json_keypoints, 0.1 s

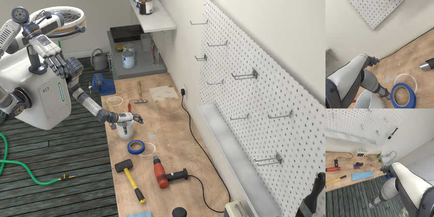R 293 -91 860, 0 0 -100, 100 0 0, 96, tips 15 -12 123, 21 106 124, 4 106 125, -13 107 122, -28 104 102. L 246 389 198, 20 33 -92, -50 -78 -38, 96, tips 15 12 123, 21 -106 124, 4 -106 125, -13 -107 122, -28 -104 102. Camera 1225 -799 1481, -43 67 -60, 85 52 -3
{"right": {"points": [292.8, -91.4, 979.8, 234.6, -91.3, 859.8, 350.6, -91.3, 859.7], "thumb": [14.9, -12.0, 123.1], "index": [21.1, 105.6, 124.2], "middle": [3.9, 106.3, 125.3], "ring": [-12.5, 106.7, 121.6], "little": [-28.1, 104.4, 102.2]}, "left": {"points": [221.7, 350.1, 308.7, 216.7, 344.4, 175.6, 274.8, 434.4, 220.1], "thumb": [15.1, 12.0, 123.1], "index": [21.1, -105.7, 124.2], "middle": [4.0, -106.2, 125.3], "ring": [-12.5, -106.9, 121.5], "little": [-28.1, -104.4, 102.2]}}

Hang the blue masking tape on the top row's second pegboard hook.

{"right": {"points": [292.7, -91.3, 979.9, 234.6, -91.3, 860.0, 350.6, -91.4, 859.9]}, "left": {"points": [220.2, 350.1, 308.2, 214.6, 343.0, 175.3, 273.0, 433.3, 218.6], "thumb": [15.0, 12.0, 123.1]}}
